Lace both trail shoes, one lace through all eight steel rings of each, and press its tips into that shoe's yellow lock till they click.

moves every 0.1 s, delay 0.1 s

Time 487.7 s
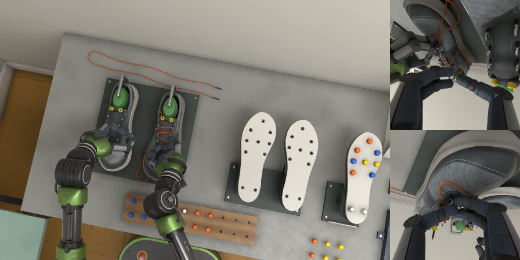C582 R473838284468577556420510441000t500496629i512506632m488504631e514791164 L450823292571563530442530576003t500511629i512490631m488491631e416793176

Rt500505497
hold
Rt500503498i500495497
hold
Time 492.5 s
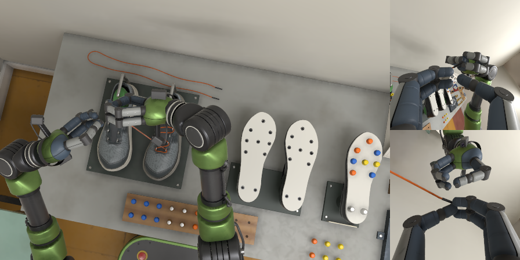C582 R453729296400503506494420441000t500496630i512504632m488503631e515764213 L449735290585500553530418452005t500512630i512489631m488490631e410789193

hold
hold
hold
hold
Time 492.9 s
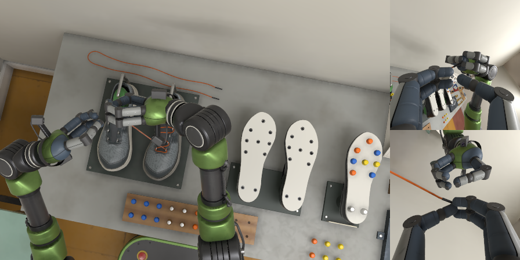C582 R453729296400503506494420441000t500496630i512504632m488503631e515764213 L449735290585500553530418452005t500512630i512489631m488490631e410789193

hold
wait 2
L505501502505504499500
L509502506510509498500
L512503509513513498500
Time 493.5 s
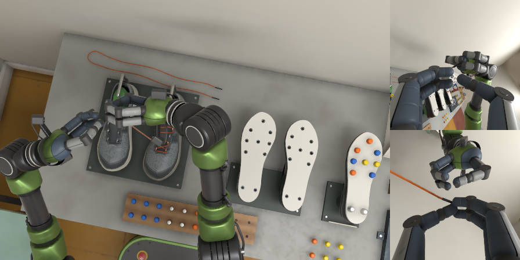C582 R453729296400503506494420441000t500496630i512504632m488503631e515764213 L450735291587497549527420447005t500512630i512489631m488490631e410788196

L514502509513513498500
L515500508510509498500
L515499505506505499500
L511498502
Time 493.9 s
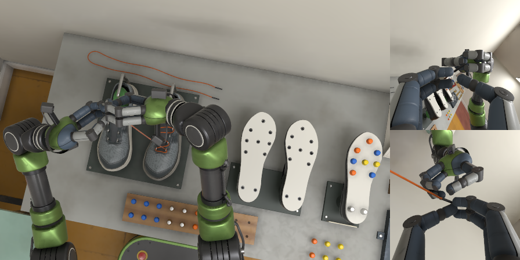C582 R453729296400503506494420441000t500496630i512504632m488503631e515764213 L455736294592489538518427434005t500512630i512489631m488490631e410785204

hold
hold
Lt500496500i500505500m500504500
Lt500495500m500505500
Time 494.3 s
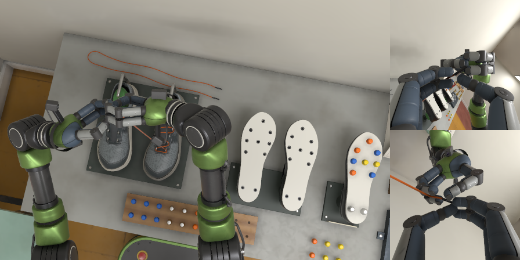C582 R453729296400503506494420441000t500496630i512504632m488503631e515764213 L456736294592489537518427434004t500512629i512490631m488490631e410785205

Lt500495500i500506500m500505500
Lt500495500i500506500m500505500
Lt500495500i500506500m500505500
Lt500499500i500501499m500503500
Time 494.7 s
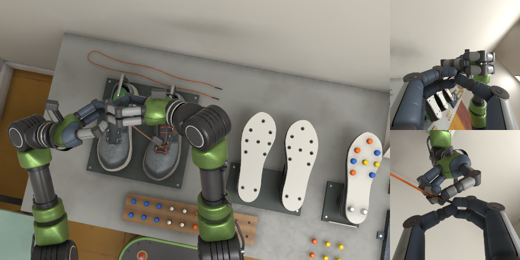C582 R453729296400503506494420441000t500496630i512505632m488503631e515764213 L456736294592490537518427434000t500506630i512495632m488496631e410785205

Lt500497498i500504498m500502499
Lt500495497i500505497m500504498
hold
Lm500503498
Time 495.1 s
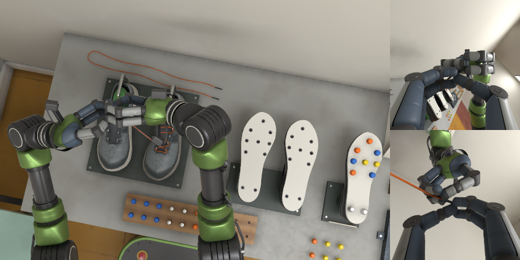C582 R453729296400503506494420441000t500496629i512505632m488503631e515764213 L456736294592490537518427434000t500505630i512496632m488497631e410785205

hold
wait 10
Lt500497498
Lt500501499i500500498m500499499
Lt500505500i500495499m500494500
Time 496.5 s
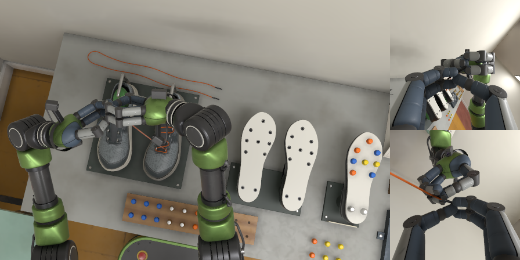C582 R453729296400503506494420441000t500496629i512505632m488503631e515764213 L456736294592490537518427434000t500505629i512496632m488497631e410785205

Lt500507500i500494499m500493500
Lt500507501i500493500
Lt500504500i500496500
Lt500501500
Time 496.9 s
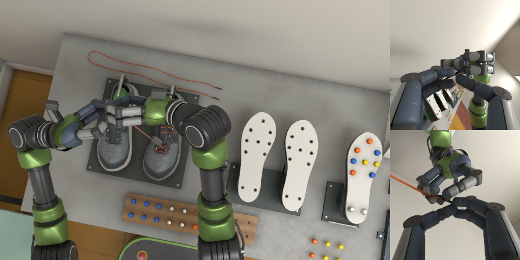C582 R453729296400503506494420441000t500496630i512505632m488503631e515764213 L456736294592490537518427434004t500511629i512490631m488491631e410785205

Lm500499500
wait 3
L501498499
Lt500495500i500505500m500505500
hold
Lt500495500i500505500m500505500
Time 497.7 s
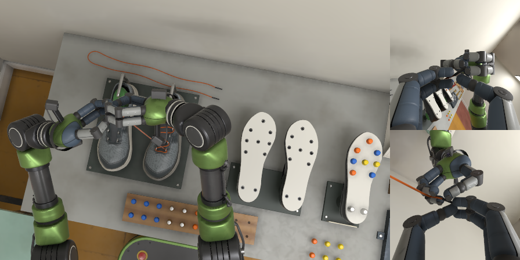C582 R453729296400503506494420441000t500496630i512505632m488503631e515764213 L456736294592490537518427434000t500509629i512492631m488492631e410785205

Lt500495500i500505500m500505500
Lt500500501i500505500m500505500
Lt500499500i500501500m500503500
Lt500497498i500503498m500502498
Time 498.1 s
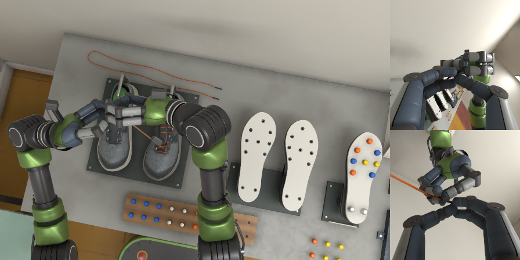C582 R453729296400503506494420441000t500496630i512505632m488503631e515764213 L456736294592490537518427434000t500507630i512495632m488497631e410785205

Lt500494497i500504498m500502498
Li500504498
hold
hold
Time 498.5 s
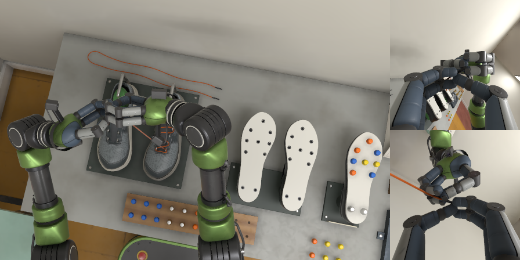C582 R453729296400503506494420441000t500496630i512504632m488503631e515764213 L456736294592490537518427434000t500505629i512495631m488497631e410785205

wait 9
Rt500501499i500498498m500499499
Rt500497499i500502498m500503499
Rt500494500i500504498m500506499
Ri500505499
Rt500494501i500504499
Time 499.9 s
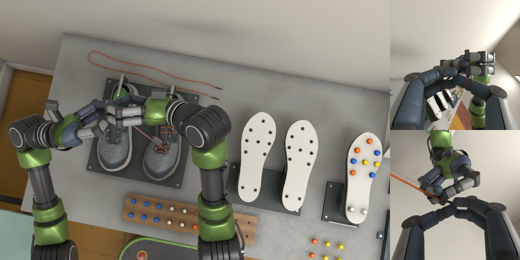C582 R453729296400503506494420441000t500492629i512507631m488506630e515764213 L456736294592490537518427434000t500504629i512495631m488496631e410785205

hold
Ri500501500
hold
R508499498t500499501 L496501499500500501500
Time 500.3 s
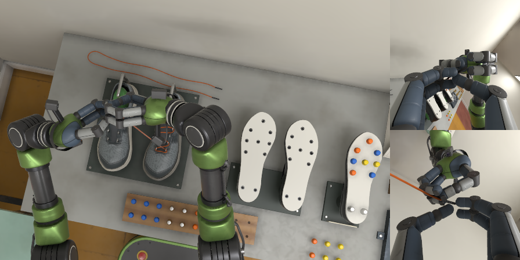C582 R453729296400503506494420441003t500489629i512510630m488509630e515764213 L456736294592490537518427434000t500504629i512495631m488496631e410785205

R518500497 L491504500501499503500
R530504496501503498500 L492512508501497509500
R538510495502507496500t500501500 L499521518502495516500
R544520493503511493500 L506533523502493523500
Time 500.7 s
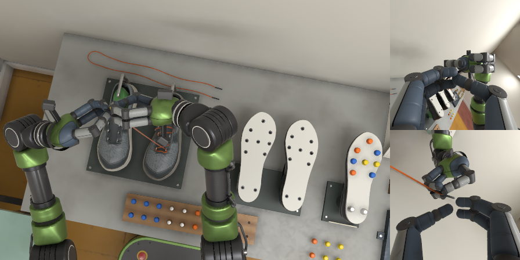C582 R459730296400504508492420440004t500488630i512510630m488509630e519766211 L453738296592495539524429434000t500504629i512495631m488496631e409784206

R548529492503515491500 L508544524502492528500
R546539492502516489500 L507554518502491531500
R541547491499516488500 L505560513501491533500
R533554491496513486500 L504564508500492534500
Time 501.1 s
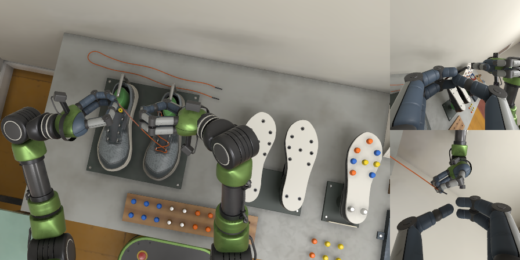C582 R475741294404514525473424441003t500489630i512510630m488509630e524774201 L456755304585523547551442436000t500504629i512495631m488496631e409783208

R526558490494511486500 L503565507499494534500
R522561491492510486500 L503567507498496534500
R520562491492510486500 L504567507497498534500
R519563491491509485500 L504566507495500534500
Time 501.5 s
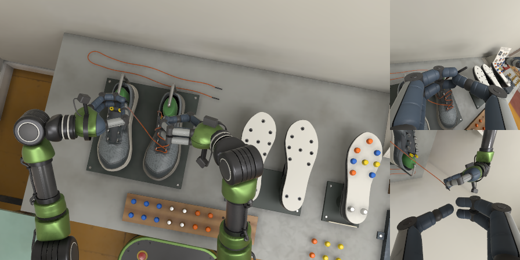C582 R484761292412532536454426451003t500489630i512510630m488509630e524781192 L456778308566554552574466441000t500504629i512495631m488496631e412783208

R518562491491509485500 L504564506493502534500
R518562491491509485500 L503561501493503534500
R518562491491509486500 L502558495493505534500
R518560491492509486500 L501555485495506534500
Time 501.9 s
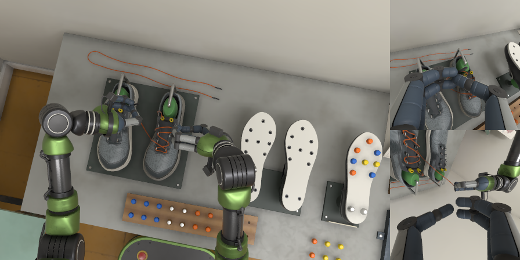C582 R491783290423550540436431465003t500489630i512510630m488509630e523785184 L457801309541579545580493441000t500504629i512495631m488496631e417782211

R518558491492509487500 L500552475496507534500
R516552492493508488500 L499549465498507533500
R514546493494507489500 L498546459499508532500
R511537494495506491500 L503543462500507526500
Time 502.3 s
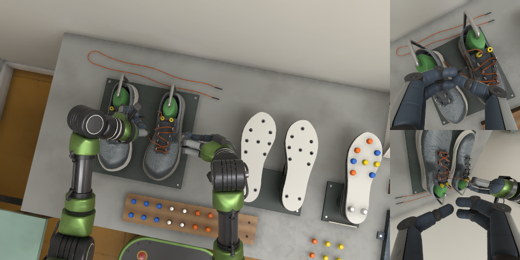C582 R497803287436564542424439477003t500489630i512510630m488509630e522787178 L456820301510592539572520434000t500504629i512495631m488496631e423784206

R509530496496505493500 L509540469500505519500
R505519497497503495500 L514533480500502511500
L515526489500501505500
L511516495
